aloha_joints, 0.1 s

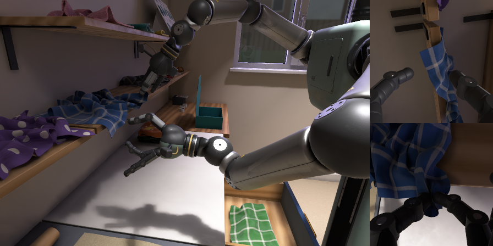R joints 120 -5 -118 68 -58 7 -111, 722 79 1127, 57 9 -82, 15 -99 0, 0, tips 0 -8 144, 23 77 145, 0 9 147, -23 87 141. L joints 70 55 -118 107 72 -38 -139, 679 287 1051, 99 1 12, -12 -20 97, 44, tips 0 32 145, 23 -103 129, 0 -30 146, -23 -103 129. Torso joints 745. Base. Camera 445 797 1268, 16 -93 -32, -98 -18 2
[1.213, 0.959, -2.059, 1.876, 1.258, -0.670, -2.431, 0.35, 0.000, 0.032, 0.145, 0.023, -0.103, 0.129, 0.000, -0.030, 0.146, -0.023, -0.103, 0.129, 2.100, -0.089, -2.062, 1.179, -1.007, 0.126, -1.946, 0.00, 0.000, -0.008, 0.144, 0.023, 0.077, 0.145, 0.000, 0.009, 0.147, -0.023, 0.087, 0.141, 0.745, 0.000, 0.000, 0.000]

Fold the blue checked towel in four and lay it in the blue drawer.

[1.114, 0.901, -1.967, 1.756, 1.301, -0.584, -2.380, 0.35, 0.000, 0.032, 0.145, 0.023, -0.102, 0.129, 0.000, -0.030, 0.146, -0.023, -0.102, 0.129, 2.100, -0.089, -2.062, 1.180, -1.007, 0.126, -1.946, 0.00, 0.000, 0.006, 0.137, 0.023, 0.077, 0.145, 0.000, -0.015, 0.133, -0.023, 0.089, 0.140, 0.745, 0.000, 0.000, 0.000]
